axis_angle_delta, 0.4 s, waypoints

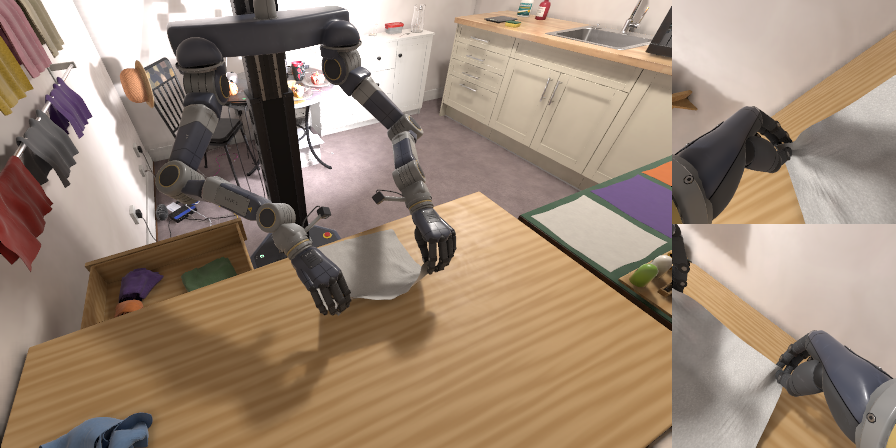R 723 -83 863, 44 18 -88, 86 19 47, 0, tips 16 43 122, 21 56 125, 4 54 124, -13 51 122, -28 53 109. L 721 153 862, 46 -12 -88, -88 6 -47, 0, tips 14 -43 123, 21 -55 125, 4 -54 124, -13 -50 122, -28 -52 110. Base. Camera 1084 -234 1449, -69 28 -67, 40 92 -3

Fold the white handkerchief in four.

right position: -3.6 0.2 2.7; rotation: 0.08 0.98 0.17 0.4; gripper: 0.0; thumb: 0.0 0.5 -0.2; index: -0.1 -0.5 -0.1; middle: 0.0 0.1 0.0; ring: 0.0 0.1 0.0; little: 0.0 0.0 0.0
left position: -2.6 0.1 2.7; rotation: 0.11 0.84 -0.53 0.5; thumb: 0.2 -0.6 -0.2; index: -0.1 0.5 -0.2; middle: 0.0 0.0 0.0; ring: 0.0 -0.1 0.0; little: 0.0 0.0 0.0
base: 0.1 0.0 0.0
